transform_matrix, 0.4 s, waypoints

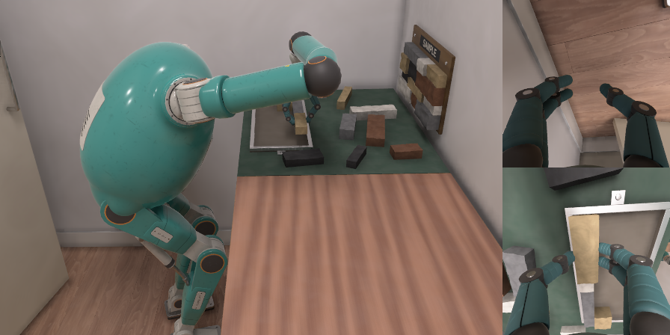R 423 -88 881, 0 0 -100, -97 25 0, 30, tips 0 -24 145, 12 23 147, -12 23 146. L -118 397 248, -3 7 -100, -48 -88 -5, 40, tips 0 29 146, 12 -28 147, -12 -28 147. Base. Camera -23 -1413 1484, 18 86 -49, 97 -23 -3
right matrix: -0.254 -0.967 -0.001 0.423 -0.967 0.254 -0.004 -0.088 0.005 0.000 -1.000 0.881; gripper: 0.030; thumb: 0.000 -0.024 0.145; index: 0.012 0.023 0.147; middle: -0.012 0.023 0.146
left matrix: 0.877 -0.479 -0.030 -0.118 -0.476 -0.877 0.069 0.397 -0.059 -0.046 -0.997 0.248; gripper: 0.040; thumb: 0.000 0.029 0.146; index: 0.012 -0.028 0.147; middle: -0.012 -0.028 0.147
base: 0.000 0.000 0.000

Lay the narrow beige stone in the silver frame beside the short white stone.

right matrix: -0.254 -0.967 0.002 0.423 -0.967 0.254 0.004 -0.088 -0.004 -0.001 -1.000 0.869; gripper: 0.015; thumb: 0.000 -0.001 0.135; index: 0.012 0.003 0.140; middle: -0.012 0.003 0.139
